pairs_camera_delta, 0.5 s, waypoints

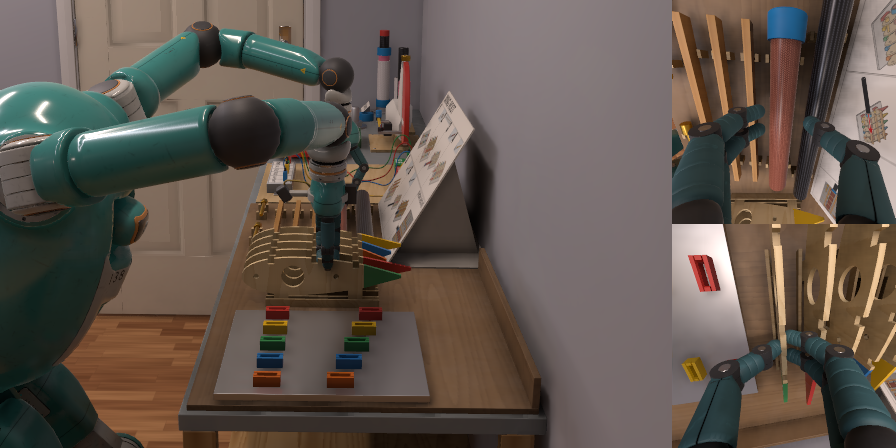R -13 58 1648, -1 91 42, 1 -42 91, 0, tips 0 -9 145, 12 7 146, -12 7 146. L 5 -76 2076, 2 96 29, 100 -2 0, 42, tips 0 30 146, 12 -29 147, -12 -29 147. Base. Camera 628, 1 -96 -29

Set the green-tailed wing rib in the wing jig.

R: position x=+0 y=-38 z=-34 rotation rx=-0.2 ry=-0.1 rz=+0.4 thumb thumb_x=+0 thumb_y=+29 thumb_z=-18 index index_x=+0 index_y=-22 index_z=-12 middle middle_x=+0 middle_y=-22 middle_z=-12 | L: position x=+0 y=+0 z=+0 grip=+1 thumb thumb_x=+0 thumb_y=+0 thumb_z=+0 index index_x=+0 index_y=+0 index_z=+0 middle middle_x=+0 middle_y=+0 middle_z=+0 | base forward=+0 left=+0 turn_left=+0.0
